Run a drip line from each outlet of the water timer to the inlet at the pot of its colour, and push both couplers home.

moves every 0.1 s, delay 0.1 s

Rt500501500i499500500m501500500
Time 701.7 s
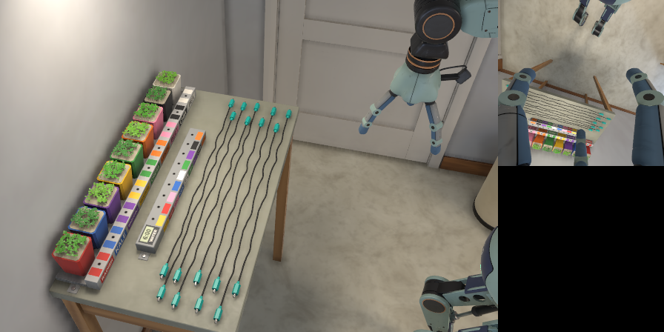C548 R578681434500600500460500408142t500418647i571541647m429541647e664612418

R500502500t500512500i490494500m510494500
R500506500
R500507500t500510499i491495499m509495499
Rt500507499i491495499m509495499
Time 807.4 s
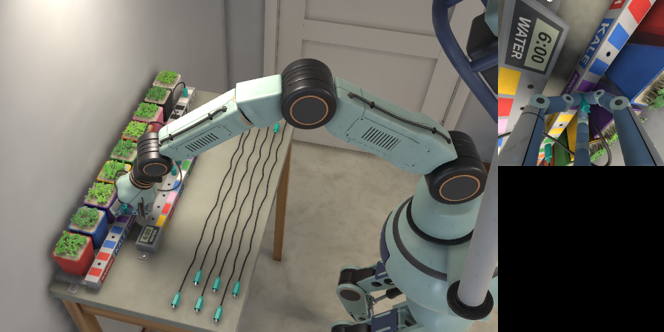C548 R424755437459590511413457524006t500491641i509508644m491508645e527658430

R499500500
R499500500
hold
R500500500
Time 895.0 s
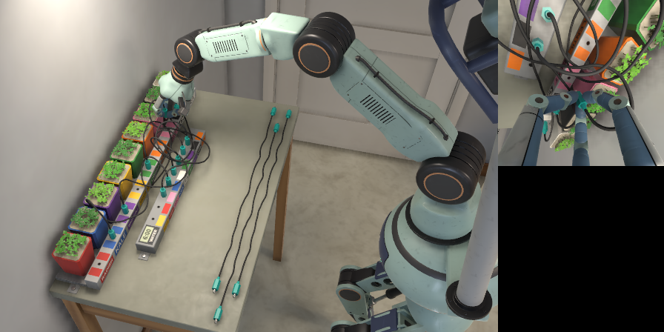C548 R442741511459591510412458523007t500487644i509505644m491505644e538654464

hold
hold
R501502497499503501500
R501505494498506502500t500526482i462482462m539482460
R501510495498505502500
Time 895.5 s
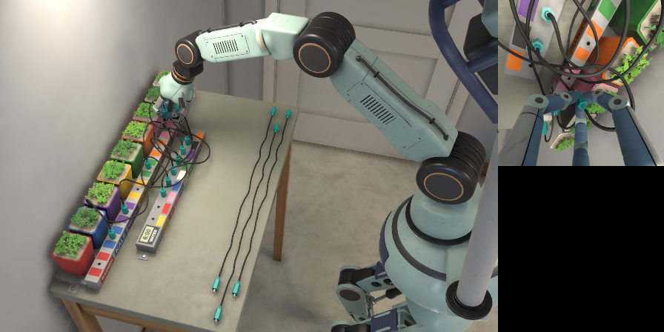C548 R442741511459591511413458524007t500487644i509505644m491505644e538653463

R500515498t500529479i464479463m537479462
R500517500500501500500
R500516500
R500512502
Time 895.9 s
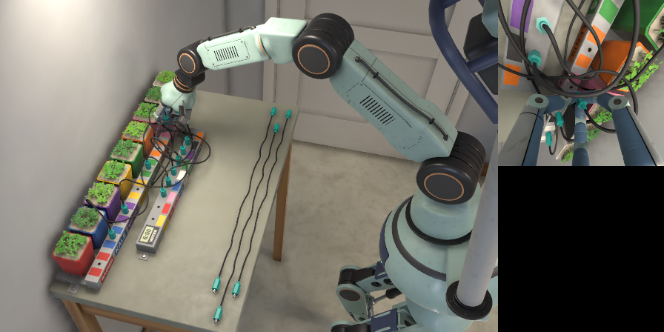C548 R442748510458590511415457530007t500487644i509505644m491504644e537655463

R500508504
R500504505
R500503504
R501505502
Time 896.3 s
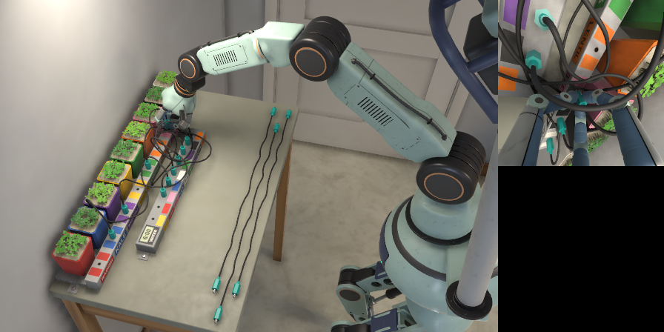C548 R442751511458590511415457529007t500487644i509505644m491504644e537657465

R500508500
R500514500
R500519500
R500523500
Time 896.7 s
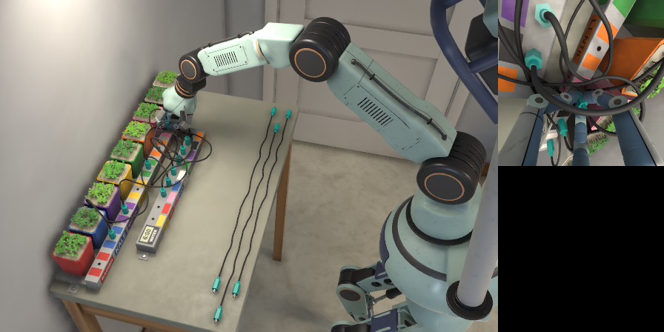C548 R443752511457590512415456530007t500487643i509506644m491505644e536657465

R500526500
R499521501
R499518501t500524484m536477462
R498512501
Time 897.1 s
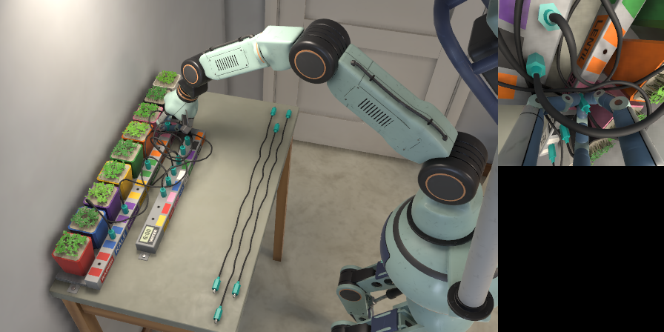C548 R443755511457589512416455529006t500491640i509508644m491508644e536658465

R499505501
R499502501
R499500501
hold
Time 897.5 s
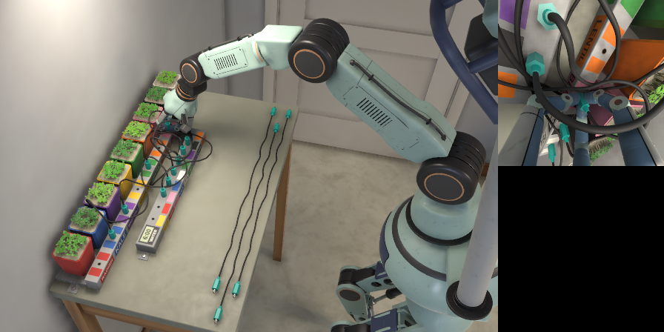C548 R443754511458590511415456530006t500490641i509507644m491506644e536658465

R500500501
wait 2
R500501501t500523485i466480467m533480467
Rt500509495i482488486m518489486
R500500500t500492503i504501499m496502499
R500498500t500485505i513506502m487507502
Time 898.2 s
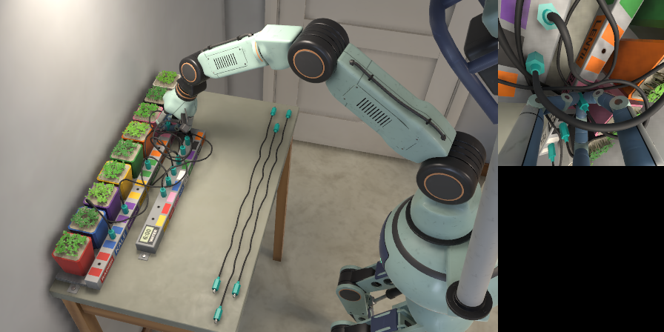C548 R443754511458590511415457530009t500488642i511507644m490507644e536658465

R500497501t500483505i514507502m485508502
R500497500t500483505
R501493500t500485504m495502501
R502486499i502502501
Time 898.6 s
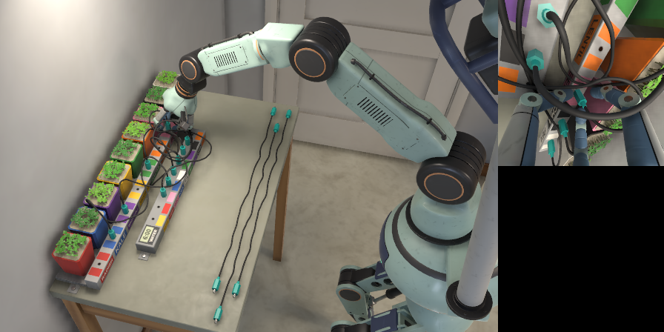C548 R443752511458590511415457530040t500470647i524513646m477513646e537657465

R502479500t500501500i499500500
R503474500500499499500t500506499m501500500
R507467502499495498500
R513458505498490496500
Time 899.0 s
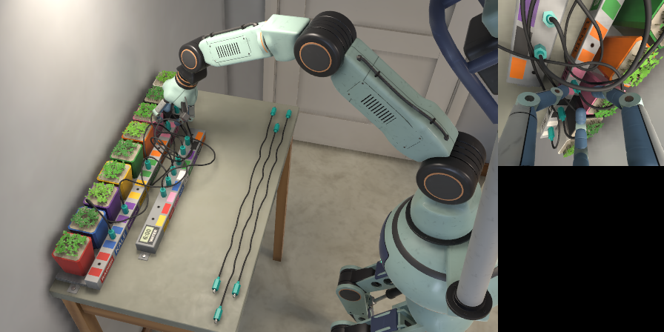C548 R444743511459590511414457528038t500472647i523513646m477513646e539653464

R525458508498484492500
R535463511499478489500t500501500
R540472513500475488500
R541481513500475488500
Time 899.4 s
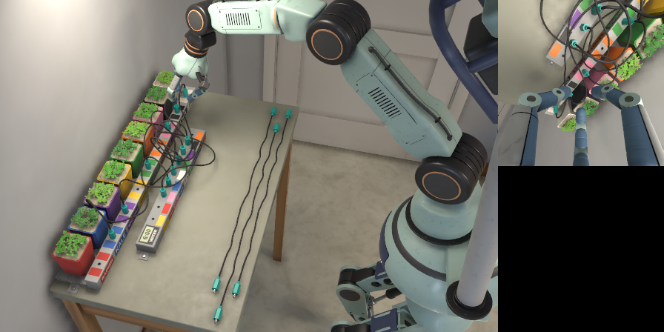C548 R459725516470596498404470500037t500474647i523513646m477513646e546646466

R542488513501475488500
R542493513502475488500
R541497512504475488500
R541501512505475488500
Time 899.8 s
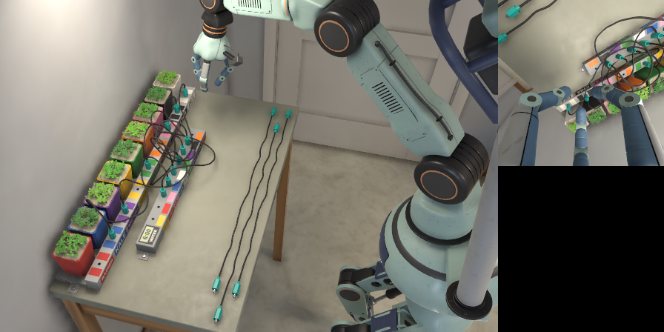C548 R477721521488599494408487464037t500474647i523513646m477513646e550644469

R541505512506475489500
R541508512506475490500
R541512511507475490500
R540517510509475491500
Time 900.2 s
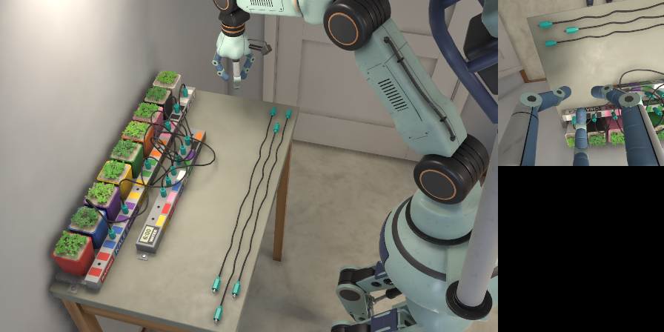C548 R493723526502600500424502436037t500474647i523513646m477513646e553641468

R538523509510475492500
R535529508510475493500
R530538507510476494500
R524543505510477496500
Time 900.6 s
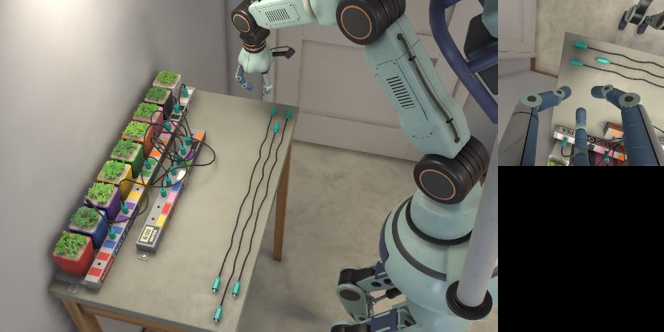C548 R511737530510598519457522412037t500474647i523513646m477513646e559634464

R515540503508482497500
R508533501506488498500
R503524500503494499500
R501516500
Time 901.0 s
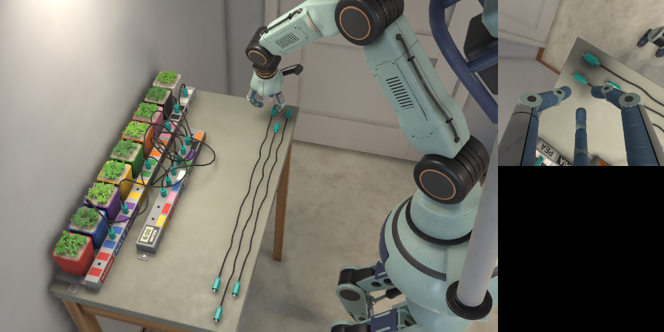C548 R515751532508595530476531408037t500474647i523513646m477513646e557636465

R500508500
hold
hold
hold
hold
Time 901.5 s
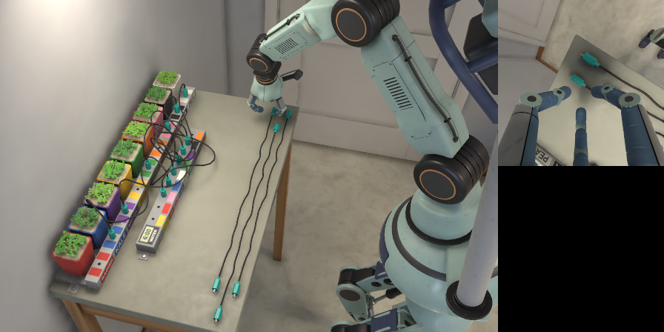C548 R515753532508595530476531408037t500474647i523513646m477513646e556637466

R504506506t500506500i496498500m504498500
R507512510499500501500
R507516511498500501500t500506500i496498500m504498500
R505515508498500500500i496498500m504498500
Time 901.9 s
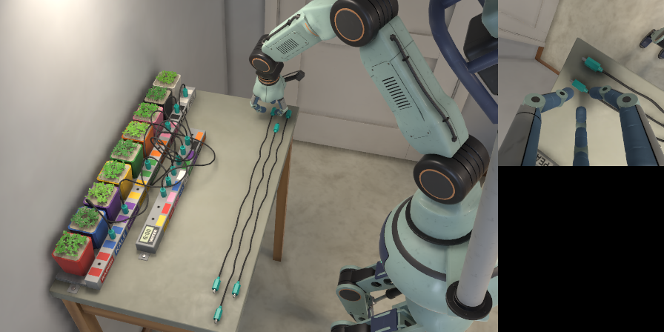C548 R517758535507596528476529407027t500480647i519511646m481511646e556639469

R503512504499500500500i499499500m501499500
R501510501t500502499i499499499m501499499
R501507501i499499499m501499499
R501504503i499499500m501499500
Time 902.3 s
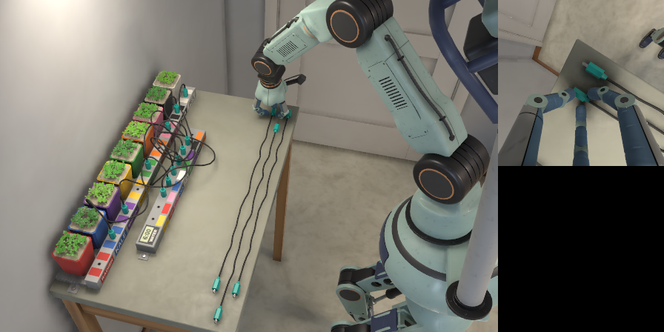C548 R518762536507596528476529407022t500483646i517510646m483510646e555642471

R501503504499500500500
R501503505497500501500
hold
R501503502
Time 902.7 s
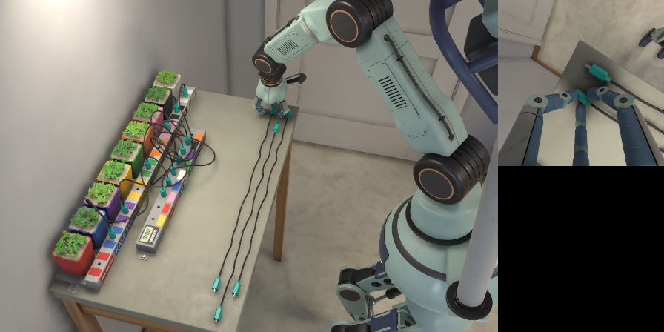C548 R518762538506596526475526407020t500484645i517509646m483509646e555642472

hold
hold
hold
R501502502502500499500t500503499i494497497m506497497
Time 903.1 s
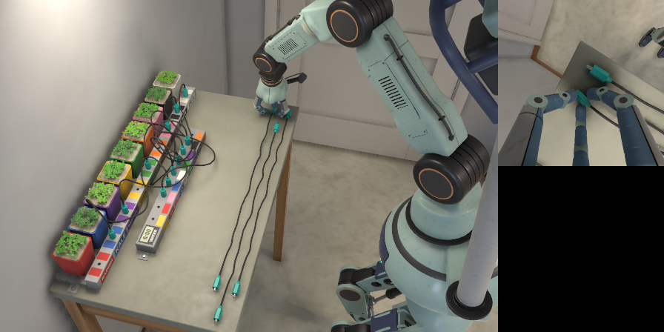C548 R518762538506596526476526407020t500484645i517509646m484509646e555642473

R501501503506500498500
R501501503507500498500
R500501502506500498500t500502500
R500500501t500503499i496497498m504498498
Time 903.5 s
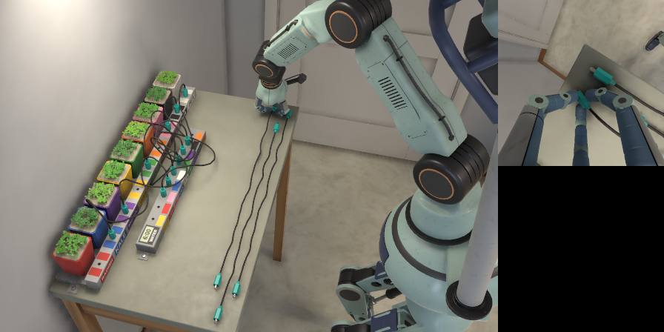C548 R519762539509594534476535409014t500486644i514508645m487507644e554642472

R500498500t500504499i495496498m505497498
R499493497t500505498i493496497m506497497
R498487493t500505498i492496497m507496497
R498484491501500500500t500506498i491496496m508496496
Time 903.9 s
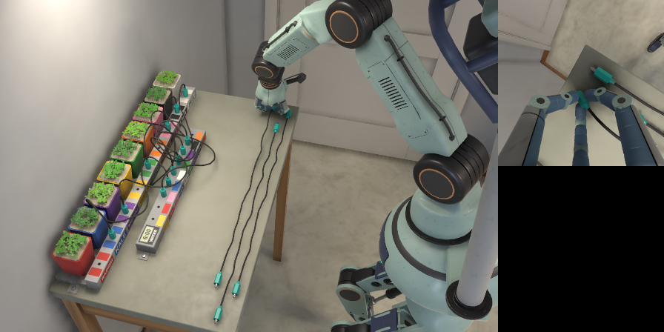C548 R519760539509593535476536410012t500488644i513507644m488507644e555641471

R498484491t500506497i490495495m510495495
R499491494t500507497i489495495m511495495
R499497498t500507496i488494494m512495494
Rt500508496i487494493m512494494
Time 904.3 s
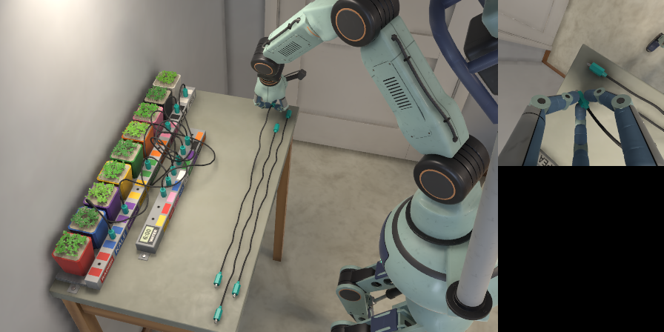C548 R518755535509593535476537410010t500489644i513506645m488506644e557637467

Rt500509495i486494492m513494492
R500499500499500500500i485493491m514493492
R498490497498501500500t500510495i484493491m515493491
R494479493497503501500t500511494i483492490m516492490
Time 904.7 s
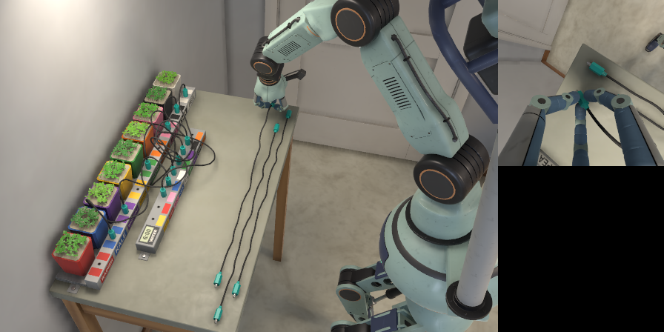C548 R518754535509593534476536410010t500489644i512506644m488506644e557638467

R488468486495505501500m517492490
R482460479493508502500t500512493i482491489m518492489
R476459471491510503500t500513493i481491488m519491488
R470462464489511504500t500513492i480490487m520491487
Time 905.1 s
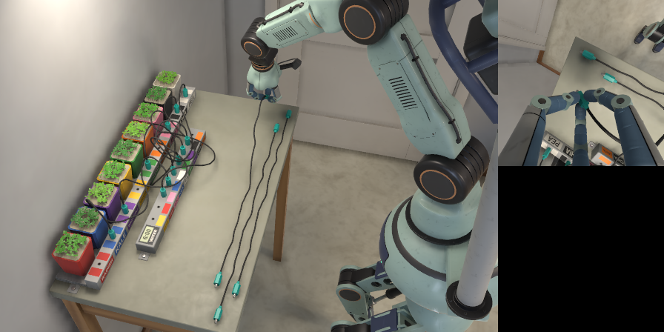C548 R510737526509597524465526410009t500490644i512506644m489506644e560632461

R467468460488512504500t500514492i479490486m521490486
R464473457488513505500t500514491i478489485m522489485
R463479455488514506500t500515491i477489484
R462484453488514508500t500516490i476488483m523489484
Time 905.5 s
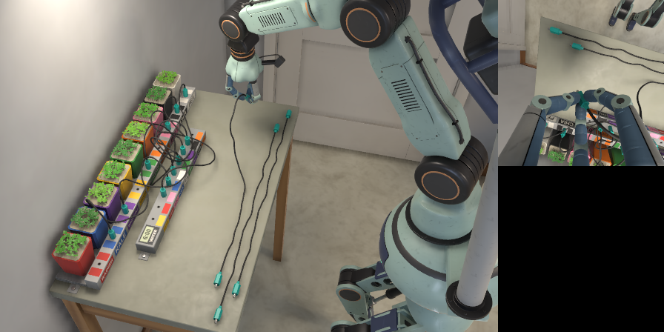C548 R495725507505600506447508415008t500490644i512506644m489506644e558631456

R462489453488514508500i475488483m524488483
R462492452488514509500t500517489i474488482m525488482
R462496452488514510500i474487481m526487481
R461498451489515510500t500518488i473487480m527487480
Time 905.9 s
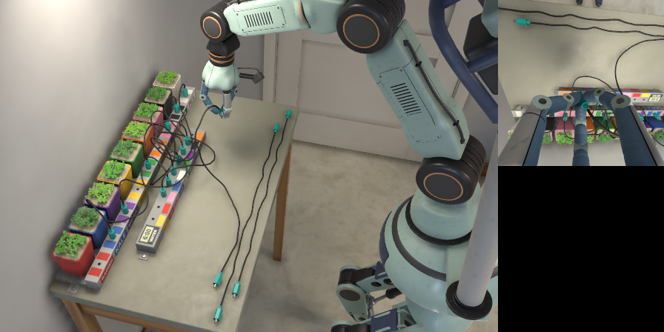C548 R480722488493599491433489426008t500491643i512507644m489506644e556631453

R461502452490514510500t500519488i472486479m527486479
R461505451490514511500t500519487i471486478m528486478
R462509451491514511500
R463513452492513511500t500520486i470485476m530485476
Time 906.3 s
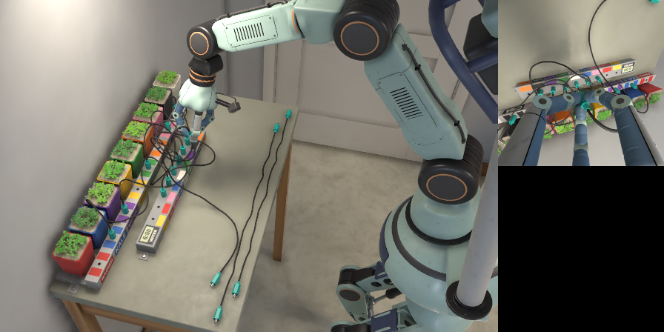C548 R463722467476595481423469444008t500491643i512507644m489506644e554632448

R464520453493512511500t500521486i469485475m530485475
R466526458494511510500t500521485i469484474m531484474
R474532467496509508500t500522485i468484473m532484473
R482533477497507506500t500522484i467483472m532484472
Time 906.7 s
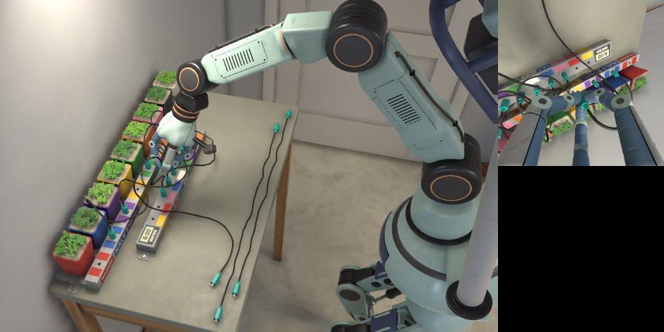C548 R448731448460589477420454461007t500491643i512507644m489506644e549634443

R491528488498504504500t500523483i466483471m533483471
R496522495
R499511499t500524483i465482469m534483469
R500504500t500524482i465482468m535482468
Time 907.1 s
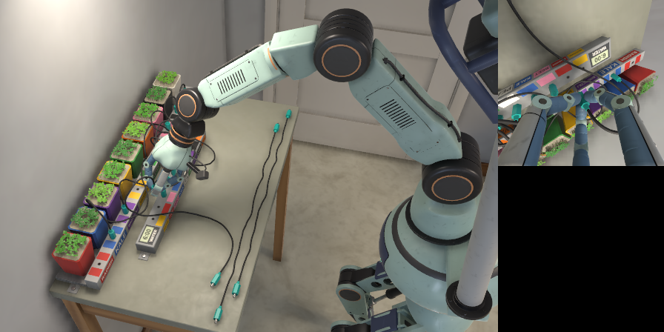C548 R444742443455586477421450466007t500492643i512507644m489507644e543639442

Ri464482467m535482467
Rt500525481i463481466m536481466
hold
hold
